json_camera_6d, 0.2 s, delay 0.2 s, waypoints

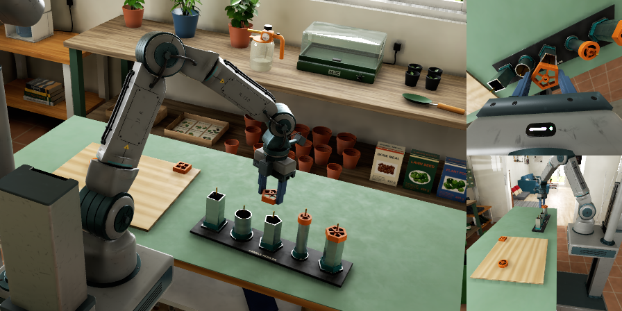R 102 105 1598, -7 87 49, 69 39 -60, 54. Base. Camera 1047, 6 -87 -49
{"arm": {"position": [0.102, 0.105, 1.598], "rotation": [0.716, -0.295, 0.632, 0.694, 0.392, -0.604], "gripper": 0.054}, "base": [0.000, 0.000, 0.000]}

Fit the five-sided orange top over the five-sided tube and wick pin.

{"arm": {"position": [0.112, 0.140, 1.610], "rotation": [0.717, -0.308, 0.626, 0.695, 0.391, -0.604], "gripper": 0.044}, "base": [0.000, 0.000, 0.000]}
